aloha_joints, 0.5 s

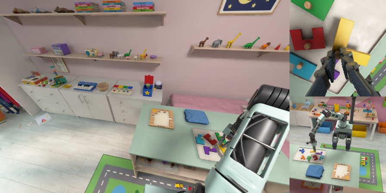R joints 36 53 -7 89 9 38 -3, 452 -359 92, 0 0 -100, -69 -72 0, 14. Torso joints 443. Base. Camera 5 150 812, 78 14 -61, 17 -98 0
[0.622, 0.931, -0.118, 1.548, 0.152, 0.665, -0.046, 0.10, 0.443, 0.000, 0.000, 0.000]

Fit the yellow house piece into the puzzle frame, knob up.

[0.454, 0.854, -0.067, 1.623, 0.081, 0.669, -0.080, 0.07, 0.443, 0.000, 0.000, 0.000]
